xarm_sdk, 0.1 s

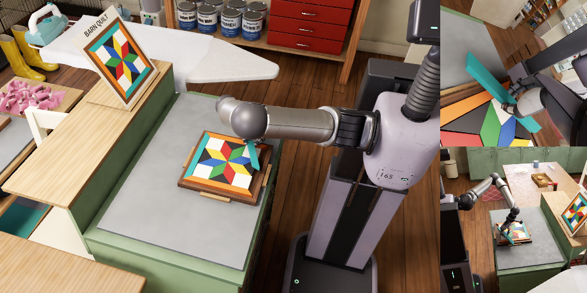R -52 -421 925, 1 -4 -100, -36 93 -4, 16, tips 13 24 104, 20 53 105, 6 53 105, -8 36 47. Base. Camera 863 -273 1846, -67 -19 -71, -27 96 0
arm.set_servo_cartesian([-52.1, -420.6, 925.3, -177.5, -0.4, -159.0])
arm.set_gripper_position(172)
arm.move_thumb(12.7, 24.1, 104.1)
arm.move_index(20.4, 52.8, 105.3)
arm.move_middle(5.6, 53.1, 105.0)
arm.move_ring(-8.3, 36.1, 46.9)
base.move(0.0, 0.0, 0.0)

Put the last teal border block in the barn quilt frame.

arm.set_servo_cartesian([-3.1, -389.9, 924.6, -177.5, 0.2, -172.0])
arm.set_gripper_position(18)
arm.move_thumb(13.6, 39.0, 100.2)
arm.move_index(18.7, 45.8, 103.3)
arm.move_middle(5.1, 45.5, 102.0)
arm.move_ring(-8.3, 36.1, 46.8)
base.move(0.0, -0.1, 0.0)
